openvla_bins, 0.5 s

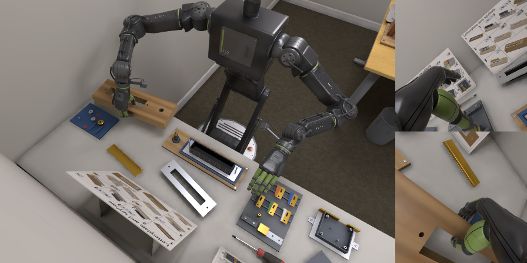R -314 -109 1174, 10 22 97, -39 91 -17, 39, tips 15 22 124, 24 76 125, 6 76 125, -10 42 56, -22 42 51. L 219 185 915, -33 81 48, 53 -27 81, 96, tips 15 12 123, 21 -106 124, 4 -106 125, -13 -107 122, -28 -104 102. Base. Camera 1007, 3 -56 -83

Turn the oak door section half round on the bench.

141 128 129 130 90 69 64 128 128 128 128 128 128 128 128 128 128 128 128 128 128 128 128 128 128 128 128 128 255 128 128 128 128 128 128 128 128 128 128 128 128 128 128 128 128 128 128
